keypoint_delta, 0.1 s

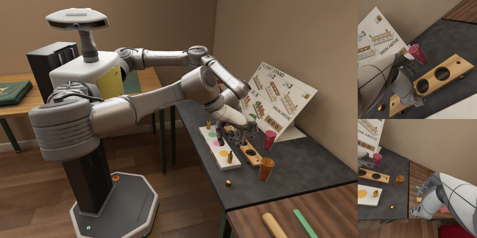R 166 438 545, 0 100 0, 98 0 -18, 19, tips 14 26 134, 16 76 135, 7 47 80, -11 44 71. L 306 618 802, 0 100 1, -97 0 -26, 71, tips 11 -7 133, 26 -95 135, 7 -94 135, -11 -44 72. Base. Camera 670, 0 54 84, 100 0 0

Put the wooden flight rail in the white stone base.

R500500500496500501505500499t500501500i500501500m500500500r500500500 L500522500511500503489500497t501492500i500507500m500507500r500500500 B500500500
